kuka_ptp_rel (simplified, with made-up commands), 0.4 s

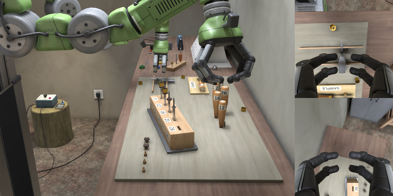R joints -4 9 69 41 95 146 -82, 592 -268 272, 11 -41 -91, -96 -26 0, 23, tips 18 -19 130, 18 19 131, -18 19 131, -18 -20 131. L joints 39 6 32 67 126 137 -4, 421 483 61, -6 0 -100, 4 100 0, 28, tips 18 22 131, 18 -22 131, -18 -22 131, -18 22 131. Torso joints 800. Base. Camera 472 -992 535, -7 92 -38, 100 6 -3

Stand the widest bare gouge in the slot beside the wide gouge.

R: GRIP(22.3)
L: PTP_REL {A1 -0.34, A2 0.52, A3 -4.71, A4 0.43, A5 4.37, A6 -6.26, A7 5.53}
L: GRIP(28.0)
